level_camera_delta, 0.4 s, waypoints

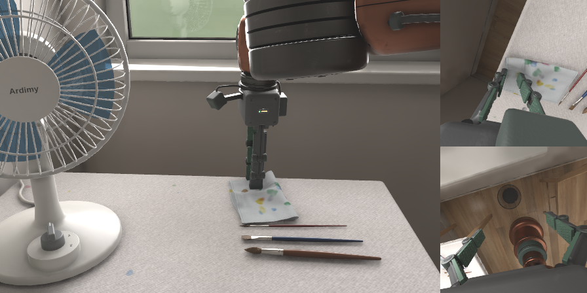R 697 134 880, 0 100 0, 100 0 -7, 138. L 66 372 745, -1 100 5, 11 5 -99, 34. Camera 395, 0 38 92, 100 0 0

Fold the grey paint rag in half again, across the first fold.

R500500501 L501506495491500499499
